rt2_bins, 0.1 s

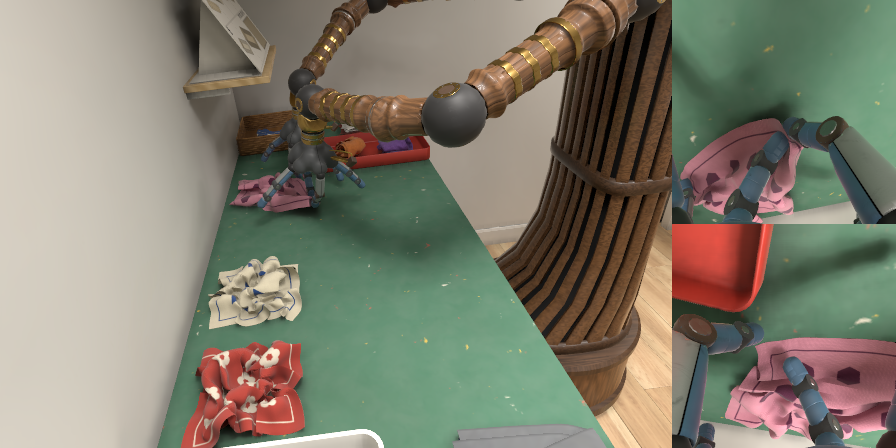R 789 -176 37, 15 0 -99, 49 87 8, 35, tips 0 -42 179, 140 0 161, 0 12 179, -140 0 161. L 752 54 54, 12 -10 -99, -29 95 -13, 0, tips 0 12 180, 146 0 157, 0 -5 172, -146 0 157. Base. Camera 706 1157 644, -1 -85 -52, -99 7 -10

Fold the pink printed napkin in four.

0 131 129 127 128 130 128 210 128 128 128 128 128 128 128 128 128 128 128 128 128 128 128 128 128 128 255 128 128 128 128 128 128 128 128 128 128 128 128 128 128 128
